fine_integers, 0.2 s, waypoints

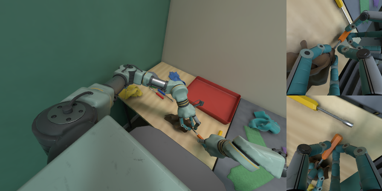R 396 -122 39, 31 15 -94, -93 23 -27, 10, tips 0 -16 145, 5 10 143, -7 9 143. L 423 -31 63, -12 -66 -74, -14 -73 67, 17, tips 0 16 146, 15 -8 147, -14 -8 147. Base. Camera 85 49 598, 49 41 -77, 64 -77 0
39644,-12221,3859,-17620,21739,-1139,972,0,-1633,14539,492,956,14312,-681,928,14337,42337,-3060,6324,24002,-2273,-849,1711,0,1650,14643,1486,-753,14671,-1445,-798,14662,0,0,0

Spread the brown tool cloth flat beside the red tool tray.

39644,-12273,3865,-17586,21834,-1179,0,0,-192,13761,-582,-313,13374,403,-233,13460,42318,-2859,6326,24087,-2251,-830,1732,0,1660,14643,1475,-781,14671,-1446,-849,14713,6,7,0
